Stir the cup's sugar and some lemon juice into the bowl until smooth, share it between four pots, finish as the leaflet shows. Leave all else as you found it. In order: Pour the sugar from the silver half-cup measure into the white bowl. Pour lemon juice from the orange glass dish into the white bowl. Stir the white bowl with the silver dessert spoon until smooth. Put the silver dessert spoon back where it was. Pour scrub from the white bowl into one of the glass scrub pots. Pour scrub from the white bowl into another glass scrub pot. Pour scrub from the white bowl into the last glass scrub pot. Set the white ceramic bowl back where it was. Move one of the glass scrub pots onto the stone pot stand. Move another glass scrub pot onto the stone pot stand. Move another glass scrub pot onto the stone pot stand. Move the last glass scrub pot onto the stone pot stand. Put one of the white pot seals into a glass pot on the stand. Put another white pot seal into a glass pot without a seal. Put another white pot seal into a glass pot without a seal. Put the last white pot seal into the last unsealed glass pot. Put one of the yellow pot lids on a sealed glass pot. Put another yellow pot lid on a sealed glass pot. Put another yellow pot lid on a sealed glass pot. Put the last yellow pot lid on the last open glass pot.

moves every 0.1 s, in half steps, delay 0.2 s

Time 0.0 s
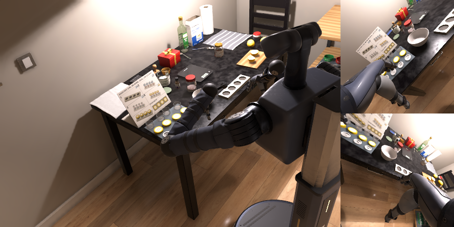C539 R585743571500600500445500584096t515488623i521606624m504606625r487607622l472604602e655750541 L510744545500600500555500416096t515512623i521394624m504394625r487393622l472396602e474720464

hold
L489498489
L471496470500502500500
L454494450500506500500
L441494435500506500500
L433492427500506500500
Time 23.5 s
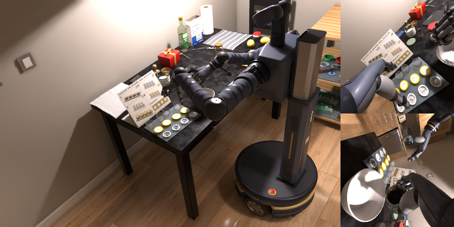C539 R508755628444580523434474429052t515513625i521580625m504580625r487575621l472575609e602755686 L475738577500600500563500422096t515512623i521394624m504394625r487393622l472396602e523694485

R513508493524500529500
R511504493524500529500
R510502491524500529500
R510504491524500527500
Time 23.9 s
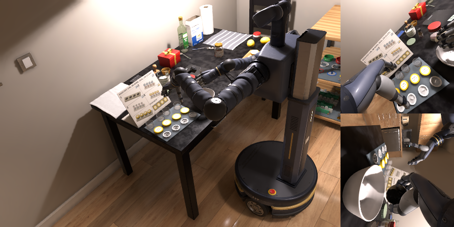C539 R510756627429561536439474425052t515513625i521580625m504580625r487575621l472575609e607761684 L475738577500600500563500422096t515512623i521394624m504394625r487393622l472396602e523694485

R510506491524500527500
R509506494524500529500
R509506494524500529500
R509506494522500527500
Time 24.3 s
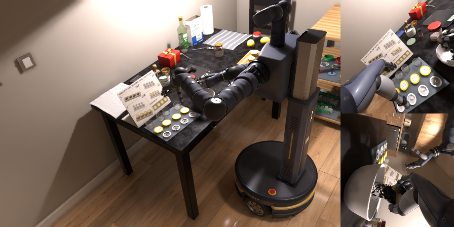C539 R512756625419538545445476420052t515513625i521580625m504580625r487575621l472575609e612767681 L475738577500600500563500422096t515512623i521394624m504394625r487393622l472396602e523694485

R507504494513500517500
hold
hold
hold
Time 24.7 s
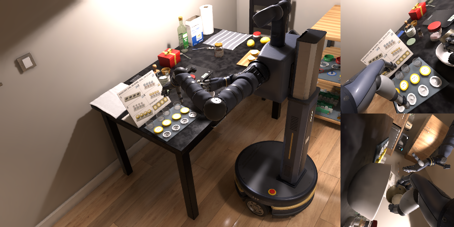C539 R513756624414515549449479417052t515513625i521580625m504580625r487575621l472575609e619772678 L475738577500600500563500422096t515512623i521394624m504394625r487393622l472396602e523694485

R501500502502500499500
hold
R500500500
hold
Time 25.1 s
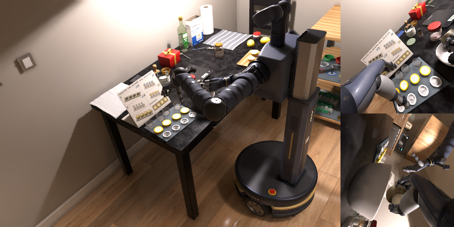C539 R513757624414515549449479417052t515513625i521580625m504580625r487575621l472575609e619772678 L475738577500600500563500422096t515512623i521394624m504394625r487393622l472396602e523694485

hold
hold
R495492503483500484500
R491486506471500468500e458466521
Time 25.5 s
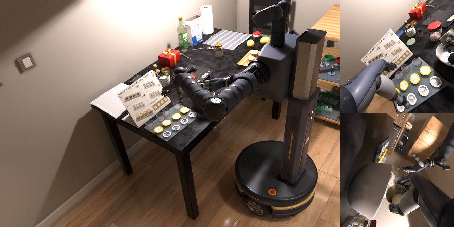C539 R513757624414515549449479417052t515513625i521580625m504580625r487575621l472575609e619772678 L475738577500600500563500422096t515512623i521394624m504394625r487393622l472396602e523694485

R489484507468498463500
R488490509467498461500
R487492512467500461500
R487494512467500461500
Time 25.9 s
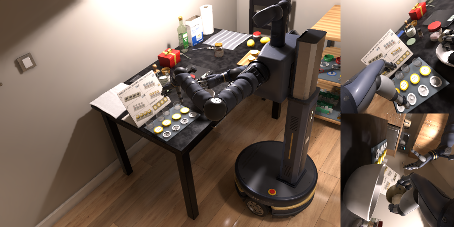C539 R511755625420543543444475421052t515513625i521580625m504580625r487575621l472575609e610764683 L475738577500600500563500422096t515512623i521394624m504394625r487393622l472396602e523694485

R487490512467500461500
R487486512469500461500
R489484511469500461500
R488484509467500461500
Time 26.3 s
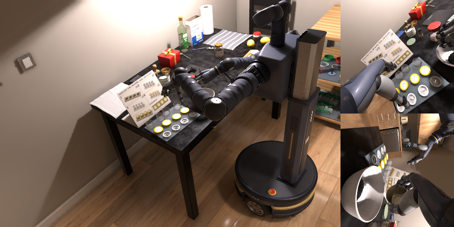C539 R509755627437573529436474427052t515513625i521580625m504580625r487575621l472575609e602756685 L475738577500600500563500422096t515512623i521394624m504394625r487393622l472396602e523694485

R488484509467500461500
R491486515468500465500
R513492526476504479500
R539498539483512492500
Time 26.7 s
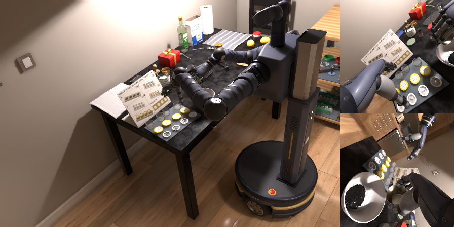C539 R507753629459590511430476433052t515513625i521580625m504580625r487575621l472575609e597750686 L475738577500600500563500422096t515512623i521394624m504394625r487393622l472396602e523694485

R565502557485518498500
R576502569485520498500
R580504574483522498500
R581504574483522498500
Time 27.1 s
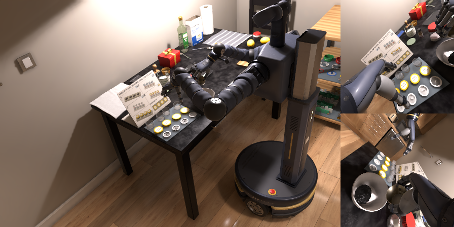C539 R515752636468595499423473442052t515513625i521580625m504580625r487575621l472575609e605752691 L475738577500600500563500422096t515512623i521394624m504394625r487393622l472396602e523694485

R581504574483522498500
R581504574482522496500
R582504576481522497500
R582504576481522499500
